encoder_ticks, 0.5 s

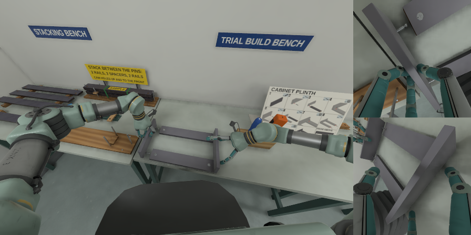R joints 72 71 -103 109 -71 37 -75, 425 -251 58, 19 68 -71, -19 -68 -71, 142, tips 0 -82 147, 71 41 147, -71 41 147. L joints 80 30 -95 88 -123 92 -74, 531 137 58, -2 -7 -100, -26 -96 7, 11, tips 0 19 146, 7 -8 142, -7 -8 142. Torso joints 444. Base. Camera 107 -7 622, 70 -5 -71, -7 -100 0
2866,2861,877,3288,1243,2470,1198,142,0,-82,147,71,41,147,-71,41,147,2958,2390,970,3053,647,3094,1209,11,0,19,146,7,-8,142,-7,-8,142,444,0,0,2048

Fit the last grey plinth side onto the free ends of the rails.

2851,2837,871,3282,1232,2440,1221,142,0,-82,147,70,41,147,-70,40,147,2950,2385,969,3051,643,3086,1214,0,0,6,140,0,0,137,0,1,137,444,0,0,2048
